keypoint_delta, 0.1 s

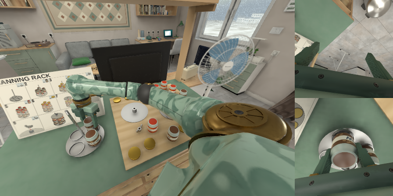R -292 424 315, -4 99 -16, 97 0 -23, 54. L -459 181 -124, -33 90 27, -61 1 -79, 110. Base. Head -52 39. Camera 490, 0 63 78, 100 0 0

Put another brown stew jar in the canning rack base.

R501511499485500504513501497 L500500500 B500500500
